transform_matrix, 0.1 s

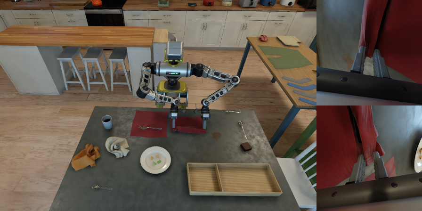R 420 24 25, 62 0 -79, 79 1 62, 18. L 416 277 26, 62 1 -78, -78 -1 -62, 18. Base. Camera 1450 -19 1210, -73 -6 -68, -7 100 -1
right matrix: -0.010 0.787 0.617 0.420 1.000 0.009 0.005 0.024 -0.002 0.617 -0.787 0.025; gripper: 0.018
left matrix: 0.010 -0.784 0.621 0.416 -1.000 -0.006 0.008 0.277 -0.002 -0.621 -0.784 0.026; gripper: 0.018
base: 0.000 0.000 0.000

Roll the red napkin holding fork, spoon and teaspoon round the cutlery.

right matrix: -0.010 0.787 0.617 0.418 1.000 0.009 0.005 0.024 -0.002 0.617 -0.787 0.025
left matrix: 0.010 -0.784 0.621 0.414 -1.000 -0.006 0.008 0.276 -0.002 -0.621 -0.784 0.027
